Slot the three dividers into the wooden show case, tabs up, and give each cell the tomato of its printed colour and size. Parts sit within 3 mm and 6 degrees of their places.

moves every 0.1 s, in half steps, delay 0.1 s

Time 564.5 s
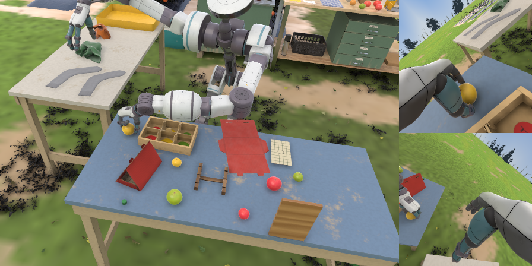C540 R368665604501600500462501408119t521486652i530630654m506630655e394644735 L421759557492600504592509462043t522487653i521402655m508446593e560704548

Lt500489499i501508499
Lt501489499i501510499m500500496
Lm500500496
Lm500500496
L500492500m500500496
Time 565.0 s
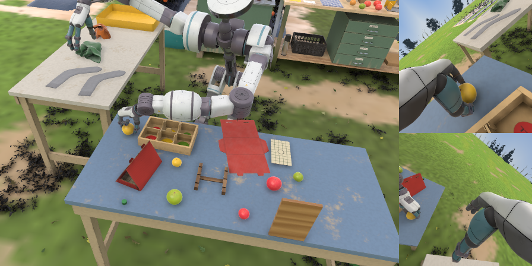C540 R368665604501600500462501408119t521486652i530630654m506630655e394644735 L421759557492600504592509462038t522483653i521404654m509446586e560704548

L500478500
L500464500m500500496
L500456500
L506442499500502500500m500499497
L517426494500504500500e515460490
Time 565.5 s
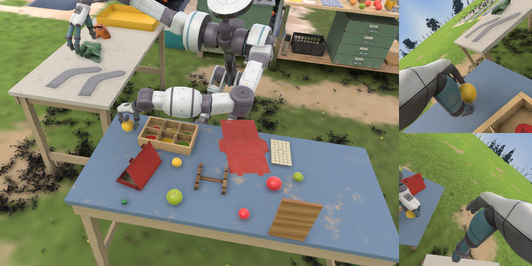C540 R368665604501600500462501408119t521486652i530630654m506630655e394644735 L421752557492600504592509462038t522483653i521404654m509446581e561701547

L538426484502512500500e530466487
L563440475504520502500m500499499e542488485
L580456469504528502500e554506486
L589472466504532502500e554514488
L591482467504536502500e552512490
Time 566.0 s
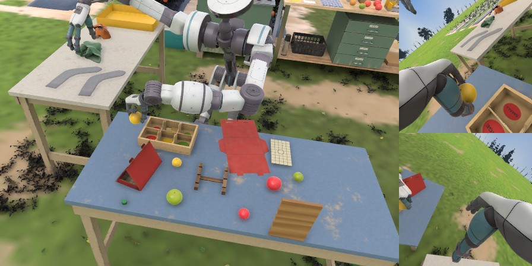C540 R368665604501600500462501408119t521486652i530630654m506630655e394644735 L436735552490599506584511447038t522483653i521404654m509444579e570696544

L588490468504536502500e545512491
L588496468504536500500e541514495
L593506467504534500500e541518497
L591516467504530500500e542522499
L582526470504526500500e540520499
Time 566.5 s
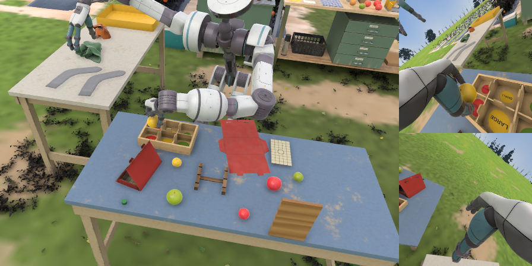C540 R368665604501600500462500408119t521486652i530630654m506630655e394644735 L460734543490599512563515424038t522483653i521404654m509444579e583700542

L565528476502518500500e532514498
L546522483502510498500
L527514491
L512508497
hold
